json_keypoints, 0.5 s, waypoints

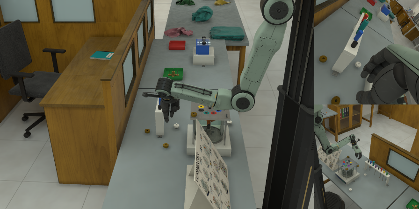R 419 -306 184, -1 -1 -100, -55 -84 1, 31, tips 20 31 149, 31 81 150, 8 81 149, -13 49 80. Base. Camera 908 1222 1151, -24 -84 -49, -96 29 -3
{"arm": {"points": [419.3, -305.6, 303.7, 432.4, -285.3, 183.5, 404.7, -327.7, 184.0], "thumb": [19.6, 31.2, 148.8], "index": [30.6, 80.9, 149.8], "middle": [8.4, 80.8, 149.4], "ring": [-13.5, 48.6, 79.7]}, "base": [0.0, 0.0, 0.000]}

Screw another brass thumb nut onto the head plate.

{"arm": {"points": [435.0, -302.5, 229.0, 456.4, -288.9, 109.1, 414.1, -316.4, 109.0], "thumb": [19.5, 30.2, 148.8], "index": [30.6, 81.9, 149.8], "middle": [8.4, 81.8, 149.4], "ring": [-13.5, 48.6, 79.8]}, "base": [-0.1, 0.0, 0.000]}
